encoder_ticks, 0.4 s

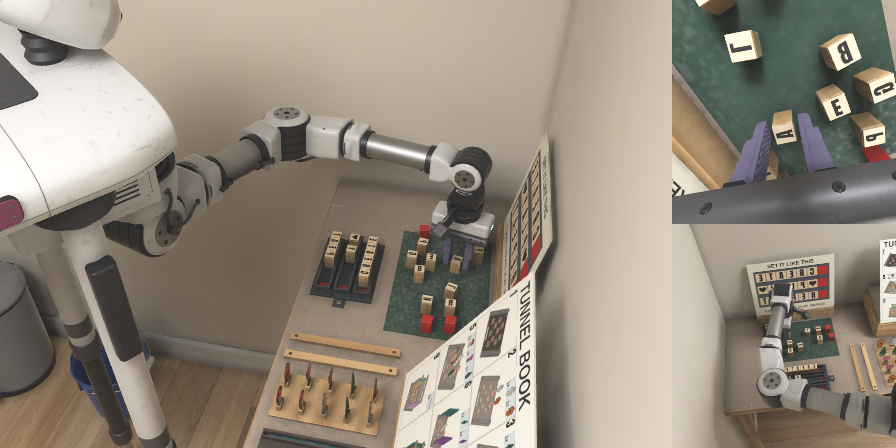R joints -20 85 88 86 95 91 -91, 770 -221 34, 0 0 -100, -43 90 0, 29. Torso joints 621. Base. Camera -41 -838 966, 48 59 -65, 78 -63 0
1815,3017,3053,3028,3128,3085,1015,29,621,0,0,2048

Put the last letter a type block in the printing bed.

1819,3016,3055,3023,3126,3088,1016,12,621,0,0,2048
